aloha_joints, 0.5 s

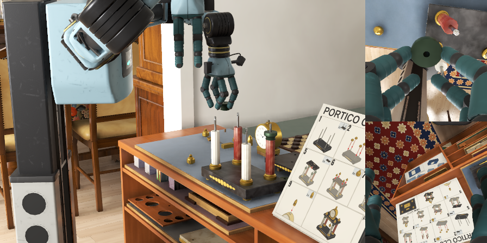R joints 127 73 -83 136 130 -109 -19, 269 -231 424, 0 0 -100, 0 100 0, 112, tips 19 -66 131, 19 66 131, -19 66 131, -19 -66 131. L joints 100 66 -103 134 -90 84 14, 350 210 224, 0 1 -100, 60 -80 0, 28, tips 18 22 131, 19 -22 131, -19 -15 129, -19 14 129. Torso joints 751. Base. Camera 276 -1463 603, -2 97 -25, 100 1 -2
[1.747, 1.160, -1.806, 2.341, -1.579, 1.475, 0.241, 0.25, 0.018, 0.022, 0.131, 0.019, -0.022, 0.131, -0.019, -0.015, 0.129, -0.019, 0.014, 0.129, 2.219, 1.269, -1.457, 2.376, 2.262, -1.910, -0.330, 1.00, 0.019, -0.066, 0.131, 0.019, 0.066, 0.131, -0.019, 0.066, 0.131, -0.019, -0.066, 0.131, 0.751, 0.000, 0.000, 0.000]

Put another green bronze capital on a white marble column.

[1.781, 0.666, -1.685, 2.112, -1.421, 1.495, 0.508, 0.12, 0.018, 0.019, 0.130, 0.019, -0.017, 0.130, -0.019, -0.018, 0.130, -0.019, 0.017, 0.130, 2.217, 1.273, -1.457, 2.380, 2.261, -1.907, -0.331, 1.00, 0.019, -0.066, 0.131, 0.019, 0.066, 0.131, -0.019, 0.066, 0.131, -0.019, -0.066, 0.131, 0.752, 0.000, 0.000, 0.000]
